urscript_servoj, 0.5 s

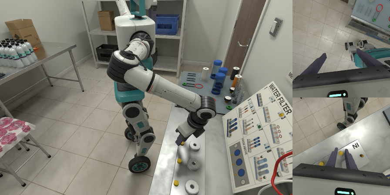R joints 72 117 -98 99 -72 77 -138, 151 -567 53, -11 27 -96, 92 40 0, 30. L joints 22 126 21 127 -35 99 -138, 223 299 377, 0 0 -100, 0 -100 0, 128. Torso joints 386. Base. Camera -80 -976 633, 15 79 -59, 98 -20 -3
servoj([1.2491, 2.0455, -1.7086, 1.7323, -1.2644, 1.3399, -2.4006]) # right
rq_move(196) # right
servoj([0.3773, 2.2038, 0.3735, 2.2250, -0.6071, 1.7254, -2.4069]) # left
rq_move(0) # left
set_torso([0.386])
set_base([0.000, 0.000, 0.0000])

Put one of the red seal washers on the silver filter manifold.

servoj([1.2388, 2.0661, -1.6205, 1.7666, -1.2518, 1.4091, -2.3516]) # right
servoj([0.3764, 2.2042, 0.3736, 2.2247, -0.6073, 1.7248, -2.4071]) # left
set_base([0.000, 0.000, 0.0003])
